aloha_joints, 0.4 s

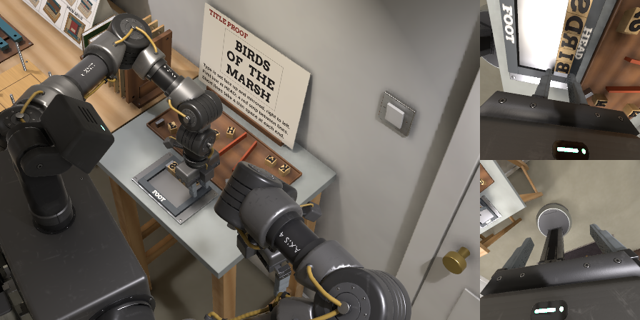R joints 131 31 -89 137 -77 40 -159, 343 -178 1259, 0 0 -100, 0 -100 0, 110. L joints 81 38 -112 108 -66 -14 81, 447 271 881, 0 0 -100, 97 23 0, 31. Torso joints 836. Camera -18 -676 2347, 33 52 -79, 86 -51 1
[1.422, 0.669, -1.949, 1.887, -1.154, -0.252, 1.420, 0.28, 2.293, 0.539, -1.547, 2.391, -1.342, 0.703, -2.768, 1.00, 0.836]

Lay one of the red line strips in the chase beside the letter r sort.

[1.477, 0.678, -1.932, 1.911, -1.196, -0.204, 1.370, 0.28, 2.293, 0.539, -1.548, 2.391, -1.342, 0.703, -2.768, 1.00, 0.836]
